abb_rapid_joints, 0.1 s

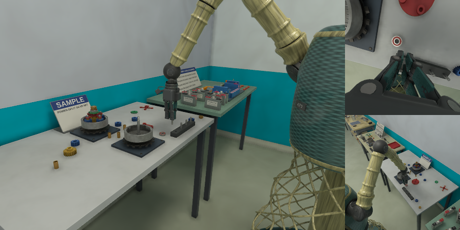R joints 139 4 -7 113 4 -26 21, 675 -309 106, 0 0 -100, -53 -85 0, 8. Torso joints 634. Base. Camera 715 767 483, -4 -94 -33, -100 3 3
MoveAbsJ [139.4,3.9,-7.2,113.2,3.8,-26.1,20.8], vmax, fine, tool0;
g_MoveTo 8.0;
Set_torso [633.8];
Set_base [0.0,0.0,0.0];

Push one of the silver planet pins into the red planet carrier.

MoveAbsJ [137.9,4.7,-7.8,107.8,3.5,-29.9,20.4], vmax, fine, tool0;
g_MoveTo 0.5;
